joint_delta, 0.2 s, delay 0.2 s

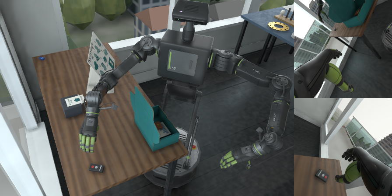R joints 50 34 -26 79 44 -64 0, 666 -286 185, 24 2 -97, 94 26 24, 65, tips 15 7 124, 21 87 125, 4 87 125, -13 88 122, -27 89 109. L joints 94 67 -115 75 -39 55 84, 499 382 115, 17 -3 -99, -21 98 -6, 96, tips 15 17 120, 21 -110 121, 4 -111 123, -12 -111 119, -28 -108 100. Torso joints 443. Base. Camera 1280 155 1134, -72 -21 -66, -31 95 3

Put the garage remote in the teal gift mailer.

R508439448379398510544499t500500500i500500500m500500500r500500500l500500500 Lt500500500m500499500r500501500l500500500 B500500500
